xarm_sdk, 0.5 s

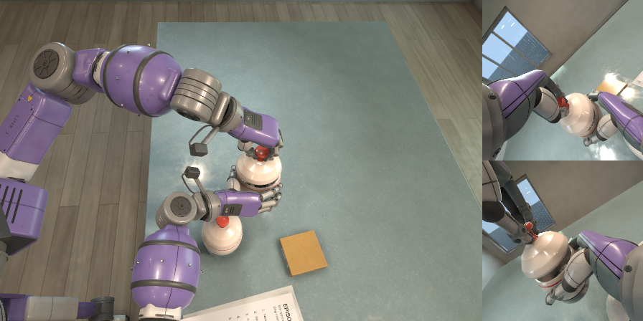R 621 271 183, 45 77 -45, 86 -50 0, 96, tips 16 -13 123, 21 103 125, 3 102 126, -13 98 122. L 618 279 281, 11 11 -99, -99 10 -10, 6, tips 15 -38 122, 20 -60 125, 3 -58 125, -12 -55 122. Camera 509 -81 862, 10 51 -85, 99 -9 6
right.set_servo_cartesian([621.0, 271.4, 183.2, 179.9, -63.1, 59.9])
right.set_gripper_position(850)
right.move_thumb(15.9, -12.6, 122.5)
right.move_index(20.8, 102.6, 124.6)
right.move_middle(3.4, 102.2, 125.6)
right.move_ring(-12.5, 98.4, 122.1)
left.set_servo_cartesian([618.0, 279.1, 280.5, -174.2, 6.6, -95.2])
left.set_gripper_position(54)
left.move_thumb(15.2, -38.2, 122.0)
left.move_index(20.5, -60.3, 124.7)
left.move_middle(3.4, -58.1, 124.6)
left.move_ring(-12.4, -55.2, 121.8)

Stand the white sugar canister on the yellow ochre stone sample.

right.set_servo_cartesian([620.3, 271.2, 184.2, 179.9, -63.2, 59.9])
right.set_gripper_position(753)
right.move_thumb(12.9, 15.4, 124.5)
right.move_index(19.8, 73.6, 127.6)
right.move_middle(5.4, 79.2, 124.6)
right.move_ring(-11.9, 91.8, 123.0)
left.set_servo_cartesian([619.9, 279.1, 277.4, -175.1, 6.6, -95.3])
left.set_gripper_position(0)
left.move_thumb(18.2, -56.3, 115.0)
left.move_index(19.6, -43.5, 118.2)
left.move_middle(4.3, -49.5, 120.5)
left.move_ring(-12.5, -55.2, 121.8)
